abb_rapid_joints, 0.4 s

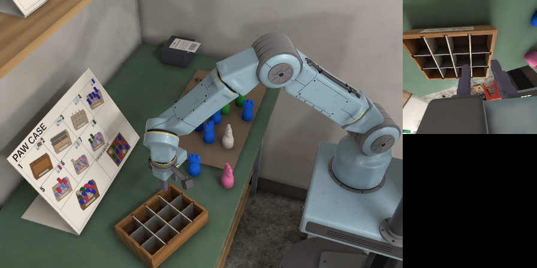R joints -32 44 -4 90 -11 53 26, 559 280 927, 1 0 -100, -24 -97 0, 35. Torso joints 542. Base. Camera 202 998 1866, 24 -69 -68, -94 -34 1
MoveAbsJ [-31.9,44.4,-3.9,89.6,-10.6,53.5,26.1], vmax, fine, tool0;
g_MoveTo 35.0;
Set_torso [541.6];
Set_base [0.0,0.0,0.0];

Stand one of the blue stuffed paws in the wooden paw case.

MoveAbsJ [-20.7,38.7,-0.7,102.0,-11.1,45.3,12.0], vmax, fine, tool0;
Set_base [0.0,0.2,0.0];
